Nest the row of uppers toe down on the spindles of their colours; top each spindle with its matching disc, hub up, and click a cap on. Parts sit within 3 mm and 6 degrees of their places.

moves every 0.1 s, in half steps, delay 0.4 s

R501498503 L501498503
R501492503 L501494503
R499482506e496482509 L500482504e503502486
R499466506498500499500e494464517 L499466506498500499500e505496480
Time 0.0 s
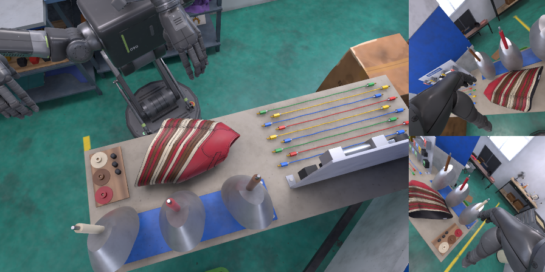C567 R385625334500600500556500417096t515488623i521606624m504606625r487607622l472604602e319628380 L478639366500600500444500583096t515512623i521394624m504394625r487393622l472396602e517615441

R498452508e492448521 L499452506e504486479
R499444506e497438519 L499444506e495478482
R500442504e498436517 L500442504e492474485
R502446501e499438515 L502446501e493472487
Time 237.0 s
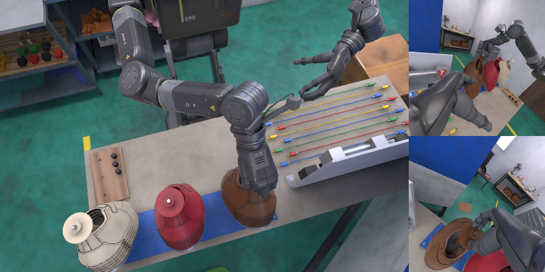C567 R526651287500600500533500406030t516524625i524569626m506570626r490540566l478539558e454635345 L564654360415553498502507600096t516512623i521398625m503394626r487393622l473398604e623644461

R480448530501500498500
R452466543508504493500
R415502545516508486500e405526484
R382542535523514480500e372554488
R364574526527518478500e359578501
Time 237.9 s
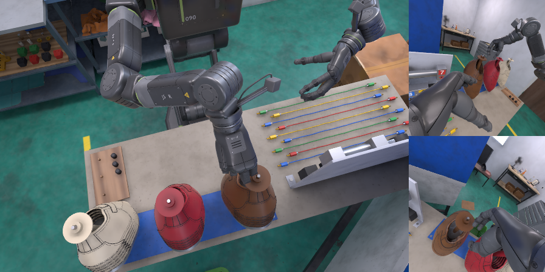C567 R509647296511599510527506404034t515522625i524571626m506572626r490540566l478539560e431641343 L564654360415553498502507600096t516512623i521398625m503394626r487393622l473398604e623644460

R369604520509530496500
R369604520506532501500
R371604521504534504500
R373600522502534510500
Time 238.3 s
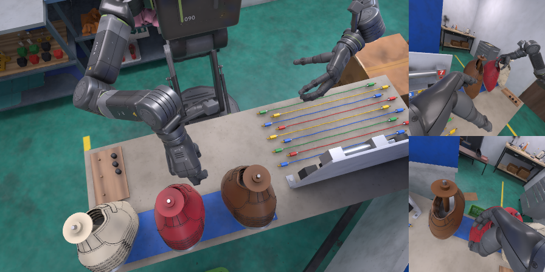C567 R484667299525595519512516402034t515522625i524571626m506572626r490540566l478539560e406658352 L564654360415553498502507600096t516512623i521398625m503394626r487393622l473398604e623643461

R375598523500534513500
R376598525498534517500
R377598528496534521500
R376598530496532522500
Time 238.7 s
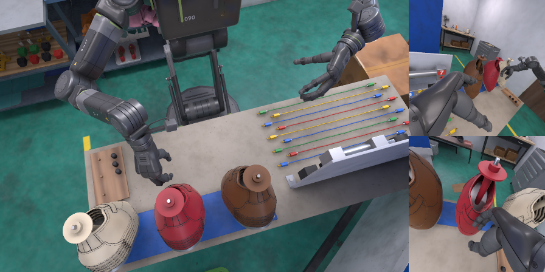C567 R458687303529594516490520402034t515522625i524571626m506572626r490540566l478539560e386666367 L564653360415553498502507600096t516512623i521398625m503394626r487393622l473398604e623644461

R378594531495532524500
R378594531494532526500
R386586531492528525500
R403572528493522523500
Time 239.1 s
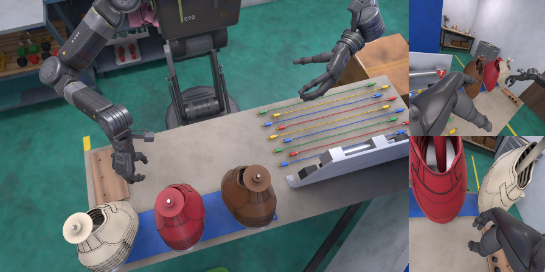C567 R433707308520598509466515407034t515522625i524571626m506572626r490540566l478539560e372665381 L564653360415553498502507600096t516512623i521398625m503394626r487393622l473398604e623644461

R434548521495514515500
R469522509496508507500
hold
hold
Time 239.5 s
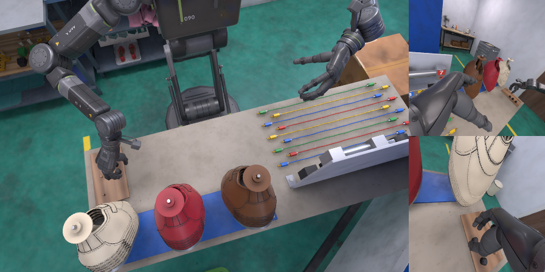C567 R410725314505600502446504416034t515522625i524571626m506572626r490540566l478539560e365663391 L564653360415553498502507600096t516512623i521398625m503394626r487393622l473398604e623644461

hold
hold
hold
R503500499
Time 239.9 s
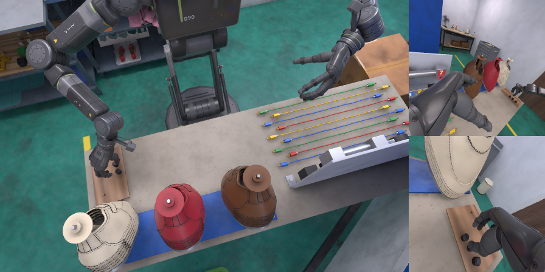C567 R403730315500600499442500419034t515522625i524571626m506572626r490540566l478539560e365662392 L564653360415553498502507600096t516512623i521398625m503394626r487393622l473398604e623644461

R504500500
hold
R503500499
hold
hold
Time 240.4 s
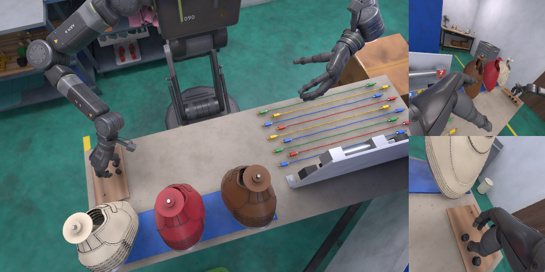C567 R404730315500600499442500419034t515522625i524571626m506572626r490540566l478539560e365663392 L564653360415553498502507600096t516512623i521398625m503394626r487393622l473398604e623644461

R500524500
R500550500
R502556501
R500542500
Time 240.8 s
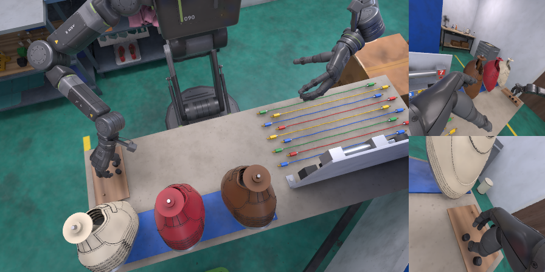C567 R404730315500600499442500419034t515522625i524571626m506572626r490540566l478539560e365663392 L564653360415553498502507600096t516512623i521398625m503394626r487393622l473398604e623644461

R500528500
R500516500t500505500i500495500m500496500
Rt500507500i500493500m500494500
R500500500i500493499m500494499
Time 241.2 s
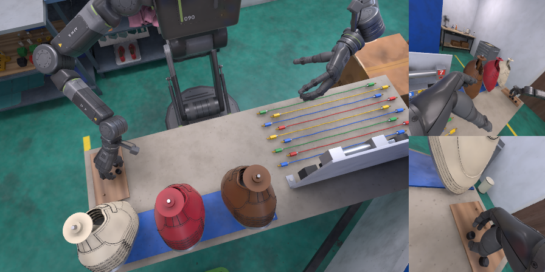C567 R404739315500600500442500419034t515522625i524571626m506572626r490540566l478539560e367668392 L564653360415553498502507600096t516512623i521398625m503394626r487393622l473398604e623644461

Rt500506499i500493499m500494499
Rt500505500i500494500m500494500
Rt500504500
Rt500499500i499501500m500495500
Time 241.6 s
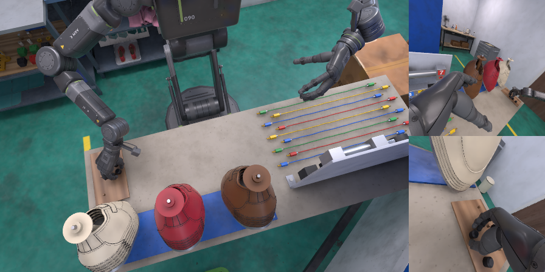C567 R404741315500600499442500419022t515528625i524565626m506566626r490540566l478539560e368669392 L564653360415553498502507600096t516512623i521398625m503394626r487393622l473398604e623644461

Rt501503499i499497499m500499499
Rt501508498i499495499m500498499r500500499l501500499
Rt501511497i499494498m500498498r500500497l501500497
R500498500m500497498
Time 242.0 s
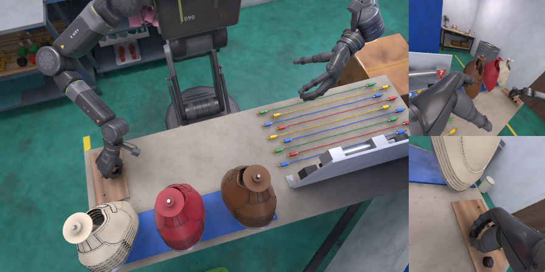C567 R404741315500600499442500419016t515530625i524561626m506561626r490540566l478539560e368669392 L564653360415553498502507600096t516512623i521398625m503394626r487393622l473398604e623644461

R500488500m500496498r500500497l501500497
R500474500i499494499m500496499r500500497l501500497
R500456500r500500497
R500450500r500500497l500500498
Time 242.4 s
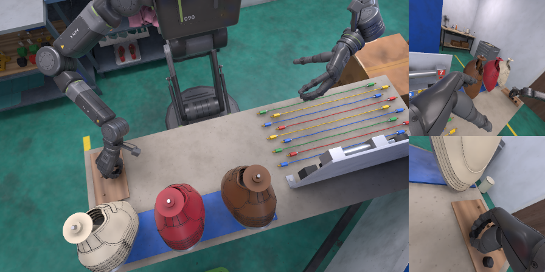C567 R404741315500600499442500419014t515532624i524561625m506561625r490540564l479539557e368669392 L564653360415553498502507600096t516512623i521398625m503394626r487393622l473398604e623644461

R500462500502500501500t501510498r500500497l500500498
Rl500500498
Rt501510497r500501498l500501498
Rt501511497i499493498m500495498
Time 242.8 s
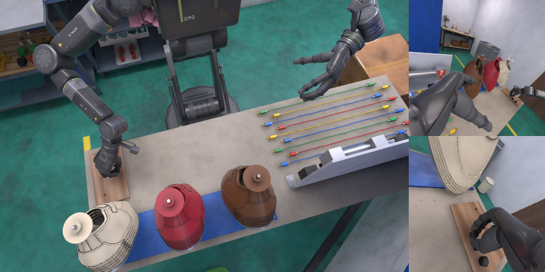C567 R404734315500600499442500419014t515532624i524561626m506561625r490540561l479539555e366666392 L564653360415553498502507600096t516512623i521398625m503394626r487393622l473398604e623644461

Rr499501498l500501499
R502480487r499501499l500501499
R506450470504496502500t502511497i499493497
R511412447505494503500e512484463
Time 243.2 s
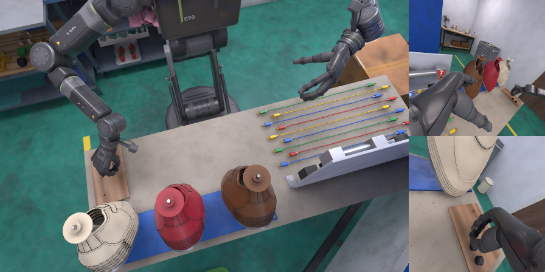C567 R404732315500600500442500419013t514532624i524561626m506561625r491540558l479540552e366665392 L564653360415553498502507600096t516512623i521398625m503394626r487393622l473398604e623644461

R513384433507492504500t502508498i499494498m500496499r500502499l500501499
R515364425505490503500l500501500
R515360425506488501500
R513356428504486497500
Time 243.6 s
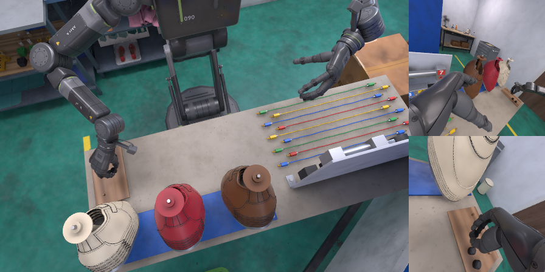C567 R405724310499600502444501417013t515532624i524560626m506561625r490541557l478541551e367664389 L564653360415553498502507600096t516512623i521398625m503394626r487393622l473398604e623644461

R514354431502484496500
R513354433500484496500
R515354434500484496500
R515354434498482495500e552442432
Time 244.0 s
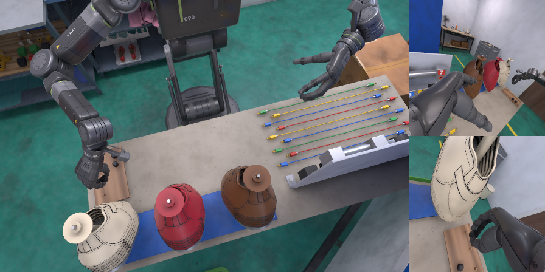C567 R408697296498600506450504413014t515532625i524560626m506561626r490543556l478542551e373660377 L564653360415553498502507600096t516512623i521398625m503394626r487393622l473398604e623644461

R517354430496482496500
R520362425493484496500
R524376416492484498500
R525410414493486501500t501511497i498493498m500496498
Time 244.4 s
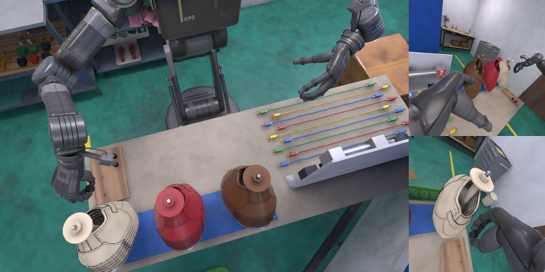C567 R411668282501600506461506408014t515532625i524560626m506561626r490543556l478542551e383652363 L564653360415553498502507600096t516512623i521398625m503394626r487393622l473398604e623644461

R522448419493492505500t501512497
R516480441493496505500m500495498
R505494471
Rt501512496i499492497
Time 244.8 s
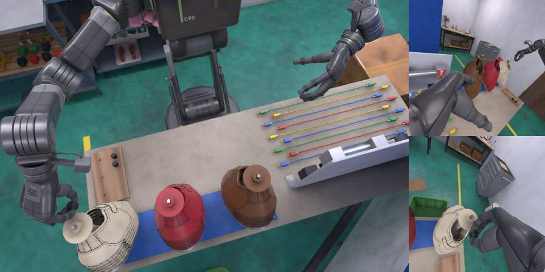C567 R415644266502600503471503404013t515532625i524560626m506561626r490543556l478542551e398637351 L564653360415553498502507600096t516512623i521398625m503394626r487393622l473398604e623644461

R496500503t501508498i499494498m500497499
hold
hold
hold
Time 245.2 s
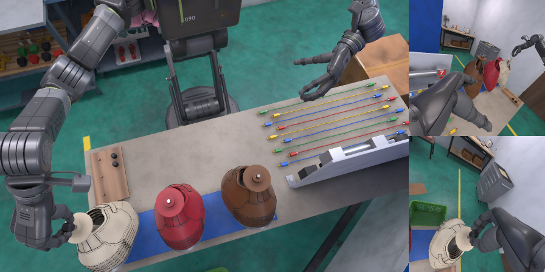C567 R417642258500600500473500404013t515532625i524560626m506560625r490543556l478542551e405632348 L564654360415553498502507600096t516512623i521398625m503394626r487393622l473398604e623644461

R499506502
R497514501
R497514501
R497510501
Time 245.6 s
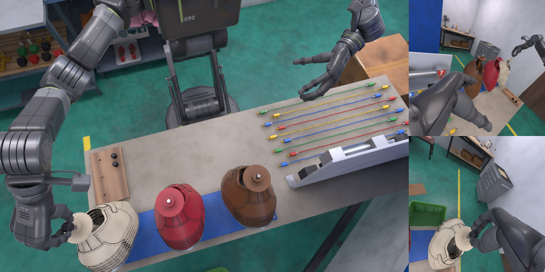C567 R417642258500600500473500404014t515531625i524560626m506561626r490543556l478542551e405632348 L564654360415553498502507600096t516512623i521398625m503394626r487393622l473398604e623644461

R499508502
R498510504
R498510504
R499512502
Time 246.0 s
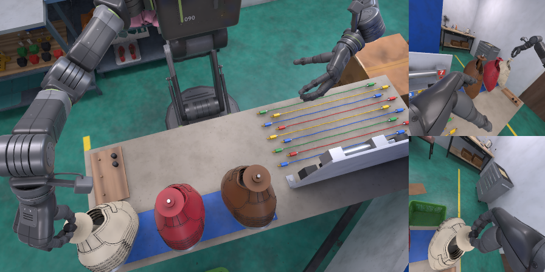C567 R417645258500600500473500404014t515531625i524560626m506561626r490543556l478542551e404634348 L564654360415553498502507600096t516512623i521398625m503394626r487393622l473398604e623644461

hold
hold
Rt502510497
hold
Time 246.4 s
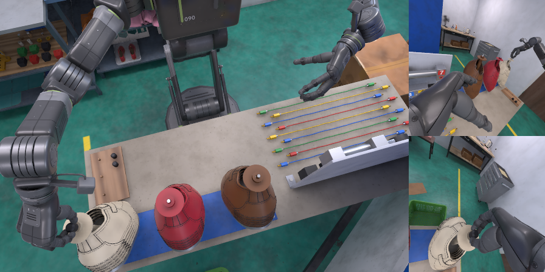C567 R417647258500600500473500404014t515531625i524560626m506560626r490543556l478542551e404636348 L564654360415553498502507600096t516512623i521398625m503394626r487393622l473398604e623644461

hold
hold
hold
R496498503
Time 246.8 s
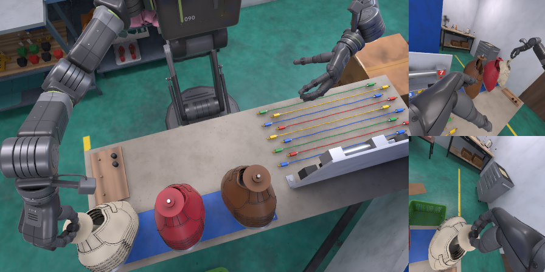C567 R417648258500600500473500404014t515531625i524560626m506560625r490543556l478542551e403636348 L564654360415553498502507600096t516512623i521398625m503394626r487393622l473398604e623644461

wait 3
Rt501505499i499497499m500498499
Rt500499500i500499500m500499500
Ri500501500m500501500
Rt500499500i500502500m500502500
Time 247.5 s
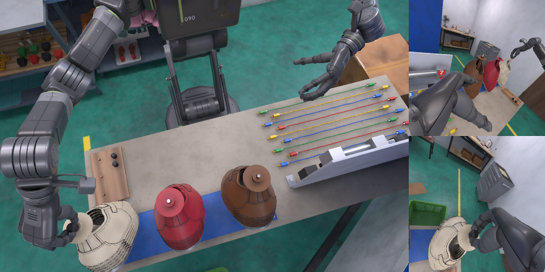C567 R417648258500600500473500404014t515531624i524560626m506560625r490543556l478542551e403636348 L564654360415553498502507600096t516512623i521398625m503394626r487393622l473398604e623644461

Rt500498500i500503500m500503500
Rt500498500i500503500m500504500
Rt500493500i500507500m500507500r500499502l501498502
Rt500496500r500498506l500499503
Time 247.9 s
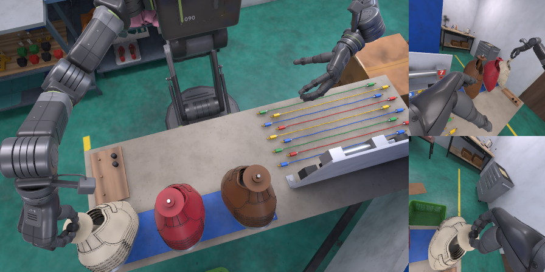C567 R417648258500600500473500404017t515529625i524562626m507561626r490543556l478542551e403636348 L564654360415553498502507600096t516512623i521398625m503394626r487393622l473398604e623644461

Rr500499505l501498505
Rr500499503l500499504
Rr500500502
Rr500500502l500500502
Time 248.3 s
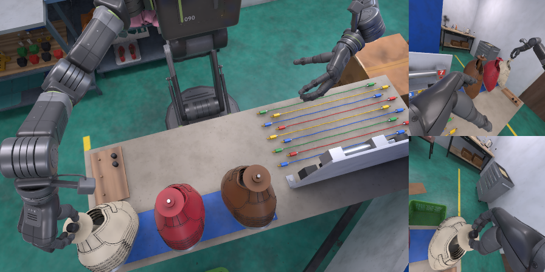C567 R417648258500600500473500404028t515524625i524568626m507568625r490542559l478541553e403636348 L564654360415553498502507600096t516512623i521398625m503394626r487393622l473398604e623644461

R498486504r500500502
R498466504r500500502l500500502
R497458514r500500502
R496472536
R492492543r500499501l501500501
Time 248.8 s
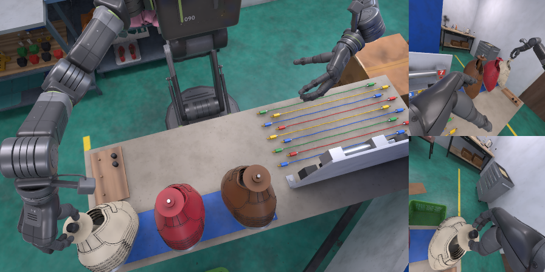C567 R417648258500600500473500404030t515524625i524569626m507569626r490541563l478540557e403636348 L564654360415553498502507600096t516512623i521398625m503394626r487393622l473398604e623644461

R493506528r500499501
R497510510l501499501
R501514503
R499518502e491508504
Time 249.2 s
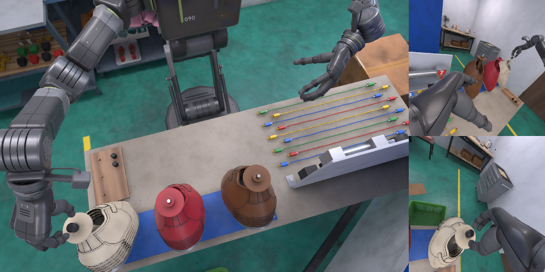C567 R417642262500600500473500404030t515524625i524569626m507569626r490541565l478540559e400636350 L564654360415553498502507600096t516512623i521398625m503394626r487393622l473398604e623644461

R499530502e488510505
R499540502
R498552499
R498554499
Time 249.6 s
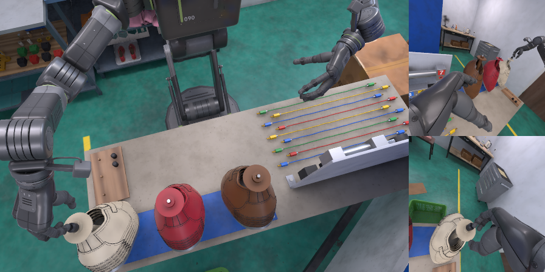C567 R416643264500600499473499404030t515524625i524569626m507569626r490540566l479539560e398637351 L564653360415553498502507600096t516512623i521398625m503394626r487393622l473398604e623644460

R499554497i500500501
hold
Ri500499501
hold
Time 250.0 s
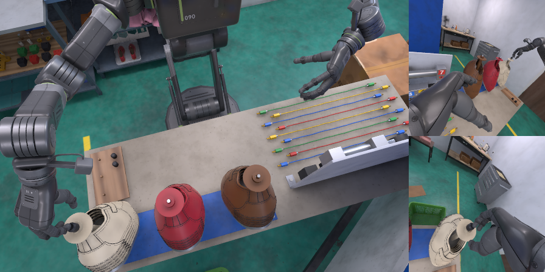C567 R416644265501600495473495404030t515524625i524570625m507569626r490540566l479539560e396639352 L564653361415553498502507600096t516512623i521398625m503394626r487393622l473398604e623644460

R497548496i500499502
R496528498
R498504499
R498488499
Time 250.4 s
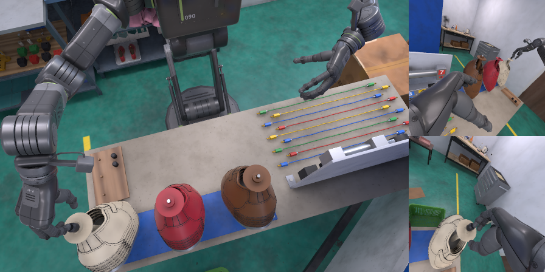C567 R416644264501600493473494404030t515524625i523570624m507569626r490540566l479539560e396639352 L564653361415553498502507600096t516512623i521398625m503394626r487393622l473398604e623644460

R497472501t500498500i500501501m500502500
R494456521i501502500
R488454546502500496500i500502499
R481488564502504487500
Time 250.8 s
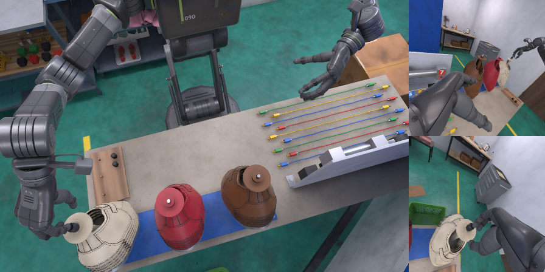C567 R416643264500600497473497404030t515524625i523569626m507569626r490540566l479539560e397638351 L564654360415553498502507600096t516512623i521398625m503394626r487393622l473398604e623644460

R479532570504506479500
R475584568507512477500
R476618566510514476500
R479638565511516483500e423570578
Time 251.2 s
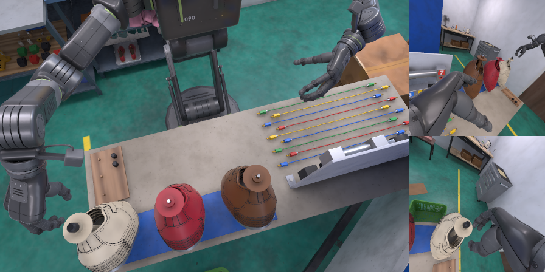C567 R414637271503600499472500404034t515522625i524571626m507571626r490540566l479539560e394636353 L564653360415553498502507600096t516512623i521398625m503394626r487393622l473398604e623643461

R482642567510516489500
R482642567508518497500
R483640565506518501500
R483638565504516506500
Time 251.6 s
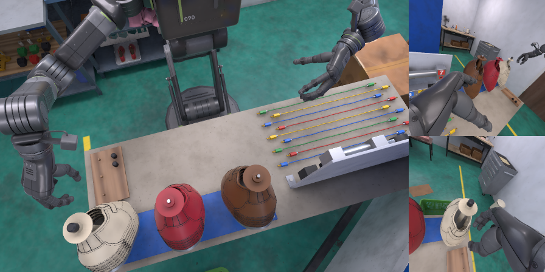C567 R411657284518598503465509407034t515522625i523571625m507571626r490540566l479539560e380650365 L564653360415553498502507600096t516512623i521398625m503394626r487393622l473398604e623644461

R484638568504514511500
R482636572501514516500
R480634575498512517500
R478630576496510516500
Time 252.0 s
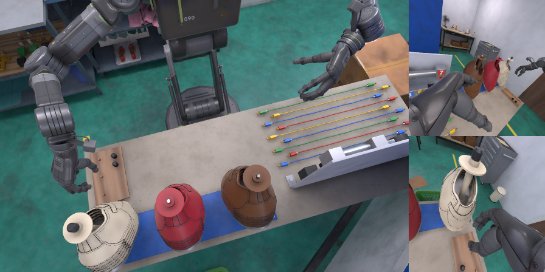C567 R407686297518598505454513412034t515522625i523571625m507571626r490540566l479539560e369657381 L564653360415553498502507600096t516512623i521398625m503394626r487393622l473398604e623644460

R479624579496508516500
R480608571496506513500
R485582557495504511500
R490548533
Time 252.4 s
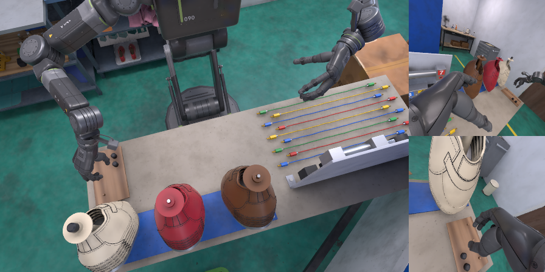C567 R403712312508600503445507417034t515522625i523571625m507571626r490540566l479539560e362657393 L564653360415553498502507600096t516512623i521398625m503394626r487393622l473398604e623644460

Re499498502
hold
R501498498
hold
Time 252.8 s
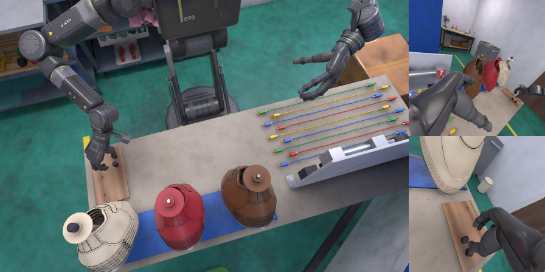C567 R400730323501600500442500418034t515522625i523571625m507571626r490540566l479539560e360658398 L564653360415553498502507600096t516512623i521398625m503394626r487393622l473398604e623644460

hold
hold
R501500498
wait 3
R503524499
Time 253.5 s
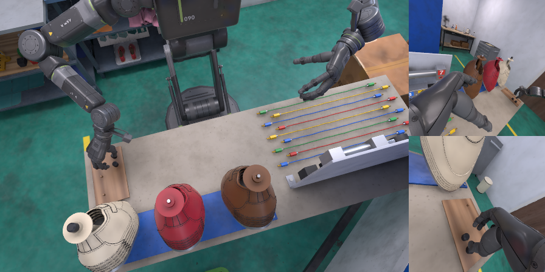C567 R400730323501600500442500418034t515522625i523571625m507571626r490540566l479539560e360657398 L564653360415553498502507600096t516512623i521398625m503394626r487393622l473398604e623644461

R503550499
R502556501
R500544500
R500526500499502502500
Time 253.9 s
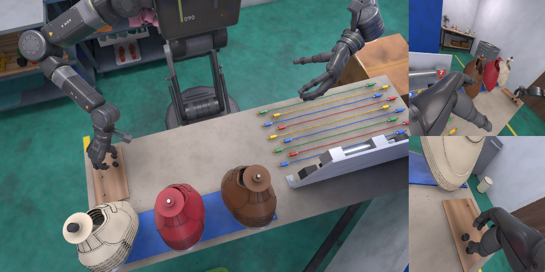C567 R400731323501600500442500418034t515522625i523571625m507571626r490540566l479539560e361659398 L564653360415553498502507600096t516512623i521398625m503394626r487393622l473398604e623644461

R500516500t500505500i500497500m500497500
Rt500507500i500495500m500494500
Ri500495500
Rt500506500i500495500m500494500
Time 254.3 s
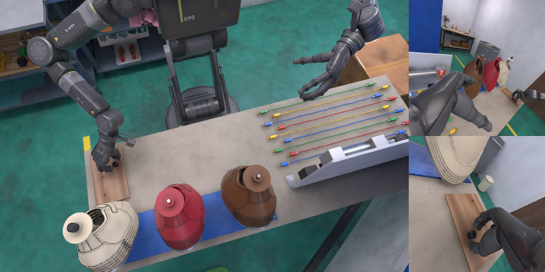C567 R400741323500600500442500419034t515522625i523571625m507571626r490540566l479539560e363665398 L564653360415553498502507600096t516512623i521398625m503394626r487393622l473398604e623644461

Rt500505500i500495500m500494500
Rt500505500i500495500m500494500
Rt500505500i500494500m500494500
Rt500503499i500499499m500498499
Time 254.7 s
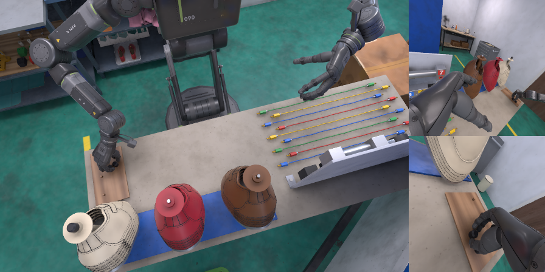C567 R400742323500600500442500419021t515529625i523566625m507565626r490540566l479539560e363666398 L564653360415553498502507600096t516512623i521398625m503394626r487393622l473398604e623644461

Rt500508497i500497499m500497498r500500499l500501499
Rt501513496i499496498m499496497r500500497l500500497
R501498498t501513496i499495499m499495498l501500497
R501488498i499494498m499494497r500500497l501500497
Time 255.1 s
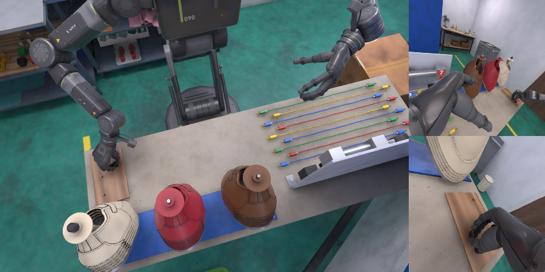C567 R400741323500600500442500419015t515531625i524562626m507560626r490540566l479539560e363666398 L564653360415553498502507600096t516512623i521398625m503394626r487393622l473398604e623644461

R501474498m500494498r500500497l501501497
R500456500i499493498
R500450500m500495498r500500497l500500498
R500462500r500500497l500500498
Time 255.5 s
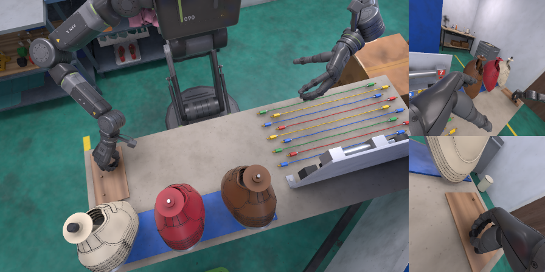C567 R400741323500600500442500419013t515533624i524563626m506560625r490540563l479539557e363665398 L564653360415553498502507600096t516512623i521398625m503394626r487393622l473398604e623644461

hold
Rr500501498l500501498
hold
hold
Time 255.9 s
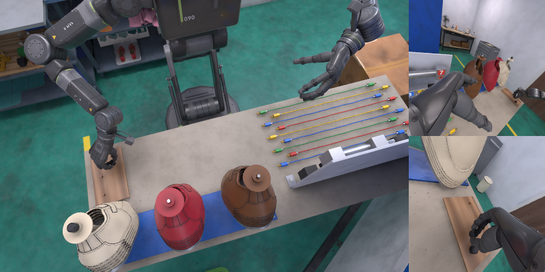C567 R400733323500600500442500419013t515533624i524562625m506560625r490540560l479540554e362662398 L564653360415553498502507600096t516512623i521398625m503394626r487393622l473398604e623644461

R519472480501496498500r499501499l500501499
R538440459502492496500
R560408438502486492500e523512458
R571394430503482490500r500501499e531514446
R577382427501480489500e541514436
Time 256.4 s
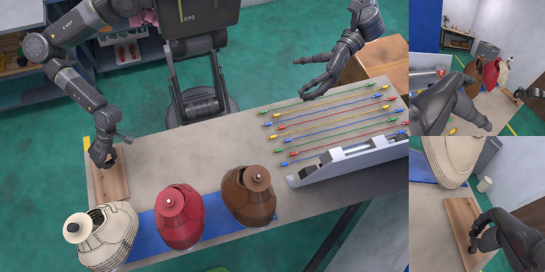C567 R401731322500600500442500418013t515533624i524562625m506560625r490541557l479541552e362661397 L564653360415553498502507600096t516512623i521398625m503394626r487393622l473398604e623644460

R577378427500478491500
R578374429498476490500
R577376431497476492500
R576374433496476494500
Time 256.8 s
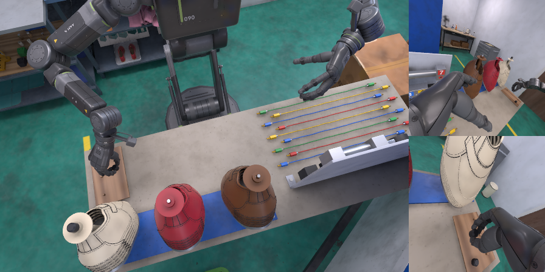C567 R412714311505600501450504413013t515533624i524562625m506560625r490542557l478541551e365663391 L564653360415553498502507600096t516512623i521398625m503394626r487393622l473398604e623644461

R579372435496476496500
R579372439495476497500
R583372441496474500500
R587374443495474502500
